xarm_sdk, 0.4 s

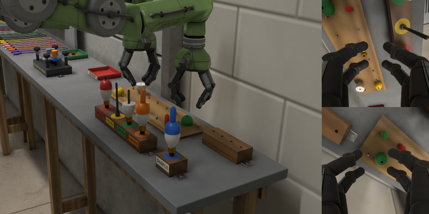R 598 -98 87, -1 -1 -100, -60 80 0, 42, tips 18 -29 147, 18 29 147, -18 29 147, -18 -29 147. L 512 40 122, -1 1 -100, -96 28 1, 24, tips 19 20 146, 18 -20 147, -18 -20 146, -18 20 147. Base. Camera -74 -1001 500, 50 79 -36, 85 -53 2
right.set_servo_cartesian([598.1, -98.4, 86.6, 179.9, -0.8, -142.8])
right.set_gripper_position(280)
right.move_thumb(18.3, -28.8, 146.6)
right.move_index(18.4, 28.8, 147.0)
right.move_middle(-18.4, 29.1, 146.6)
right.move_ring(-18.4, -28.7, 146.6)
left.set_servo_cartesian([512.0, 39.8, 121.5, 179.5, 0.2, -106.2])
left.set_gripper_position(163)
left.move_thumb(18.7, 19.9, 146.3)
left.move_index(18.4, -20.3, 146.6)
left.move_middle(-18.4, -19.9, 146.2)
left.move_ring(-18.4, 20.1, 146.8)
base.move(0.0, 0.0, 0.0)

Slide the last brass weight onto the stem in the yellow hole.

right.set_servo_cartesian([625.4, -58.0, 62.2, 180.0, -0.2, -142.8])
right.move_thumb(18.3, -28.9, 146.6)
right.move_index(18.4, 28.9, 146.9)
right.move_middle(-18.4, 29.3, 146.5)
left.set_servo_cartesian([562.8, 95.1, 76.9, 179.8, 0.5, -117.4])
left.set_gripper_position(159)
left.move_thumb(18.7, 19.6, 146.2)
left.move_index(18.4, -20.2, 146.7)
left.move_middle(-18.4, -20.9, 146.2)
left.move_ring(-18.4, 20.9, 146.7)
base.move(-0.1, -0.1, 0.0)
